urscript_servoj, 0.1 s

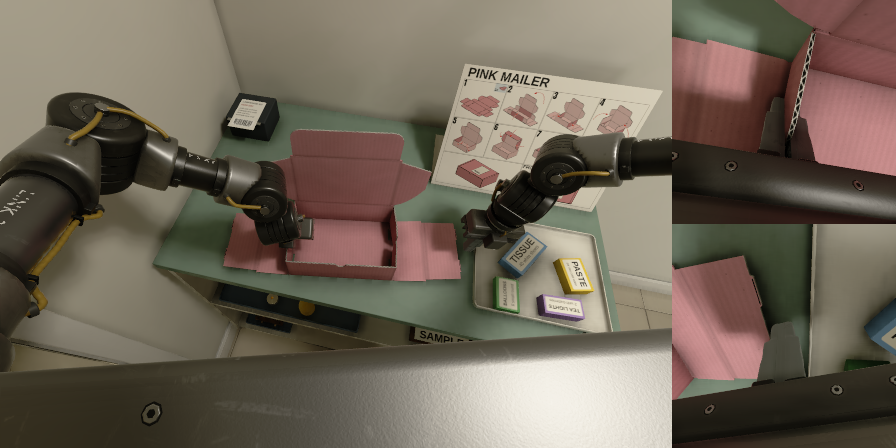R joints 80 50 -123 104 -44 -11 -34, 425 -338 43, 2 14 -99, -12 -98 -14, 0. L joints 74 8 -123 92 -48 -41 -17, 504 74 18, 41 -5 -91, -12 -99 0, 2. Torso joints 830. Base. Camera 112 -4 728, 50 -3 -87, -6 -100 0
servoj([1.3914, 0.8721, -2.1494, 1.8171, -0.7693, -0.1973, -0.5985]) # right
rq_move(255) # right
servoj([1.2964, 0.1379, -2.1512, 1.6100, -0.8371, -0.7089, -0.2949]) # left
rq_move(250) # left
set_torso([0.830])
set_base([0.000, 0.000, 0.0000])

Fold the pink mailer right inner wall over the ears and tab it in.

servoj([1.3836, 0.8633, -2.1489, 1.8019, -0.7661, -0.1939, -0.6003]) # right
servoj([1.2699, 0.1328, -2.1747, 1.5893, -0.7859, -0.7442, -0.3243]) # left
rq_move(255) # left
set_torso([0.828])
